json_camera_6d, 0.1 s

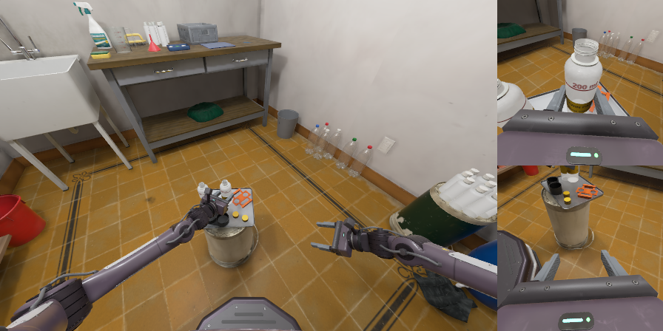R 274 275 661, -65 17 74, 48 -67 57, 80. L -107 137 799, 39 -30 87, 90 30 -30, 50. Base. Camera 1150, 0 -72 -69
{"right": {"position": [0.274, 0.275, 0.661], "rotation": [-0.590, -0.727, -0.352, 0.478, -0.665, 0.574], "gripper": 0.080}, "left": {"position": [-0.107, 0.137, 0.799], "rotation": [0.169, -0.908, -0.384, 0.905, 0.297, -0.305], "gripper": 0.050}, "base": [0.000, 0.000, 0.000]}

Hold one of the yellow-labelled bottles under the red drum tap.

{"right": {"position": [0.261, 0.229, 0.650], "rotation": [-0.560, -0.768, -0.309, 0.545, -0.623, 0.560], "gripper": 0.040}, "left": {"position": [-0.059, 0.136, 0.784], "rotation": [0.194, -0.899, -0.392, 0.873, 0.340, -0.349], "gripper": 0.048}, "base": [0.000, 0.000, 0.000]}
